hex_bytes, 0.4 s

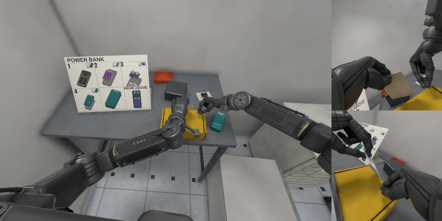R 166 535 433, -47 88 -11, -42 -11 90, 0, tips 13 36 104, 20 42 105, 5 42 105, -8 35 51, -18 34 46. L 87 469 421, 27 69 67, -6 71 -70, 0, tips 12 -39 102, 20 -45 104, 5 -50 103, -9 -36 47, -18 -35 43. Base. Head 7 50. Camera 1501, 0 77 64, 100 0 0

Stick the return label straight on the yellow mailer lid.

803802801800800800FFF8008008008008008008008008008008008008008008007DD83B89B87F7D057FFFF8008008007F880D7F380280D7FF800800800800800800800800800800800
